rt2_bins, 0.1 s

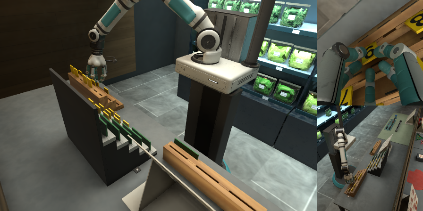R 440 -469 88, 14 0 -99, 99 0 14, 31, tips 0 -23 147, 22 -7 147, 14 19 147, -14 19 147, -23 -7 147. Base. Camera 925 573 627, -58 -61 -55, -74 68 3

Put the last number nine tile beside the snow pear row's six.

0 128 128 125 128 128 128 205 128 128 128 128 128 128 128 128 128 128 128 128 128 128 128 128 128 128
